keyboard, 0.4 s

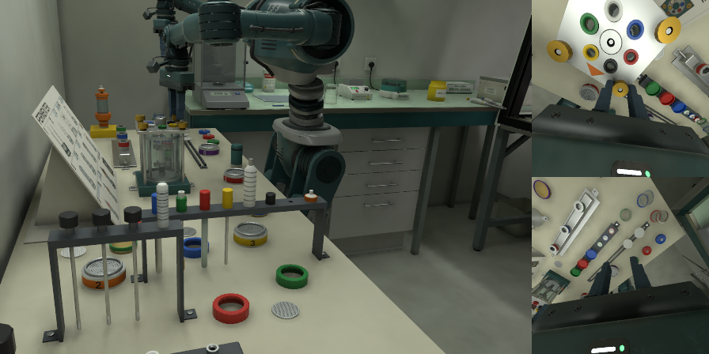R -358 120 1716, 1 100 0, 23 0 97, 34. L -239 251 1266, -1 100 0, -66 -1 75, 26. Base. Camera 449, 2 32 95, 100 -5 0

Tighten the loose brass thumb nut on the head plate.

L> f1 s1 e27 x26
